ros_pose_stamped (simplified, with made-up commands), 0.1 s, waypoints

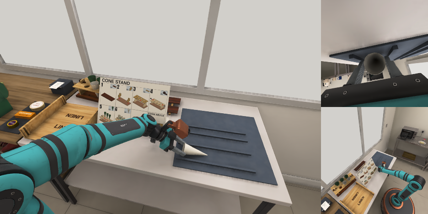R 527 -304 34, 5 -82 -57, 100 7 0, 55. Camera -16 -319 700, 77 18 -61, 24 -97 1
pose: {position: {x: 0.5270, y: -0.3043, z: 0.0341}, orientation: {x: 0.604, y: 0.649, z: -0.317, w: 0.337}}
gripper: {position: 0.0550}

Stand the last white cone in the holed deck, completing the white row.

pose: {position: {x: 0.5379, y: -0.2807, z: 0.1067}, orientation: {x: 0.577, y: 0.677, z: -0.324, w: 0.322}}
gripper: {position: 0.0511}
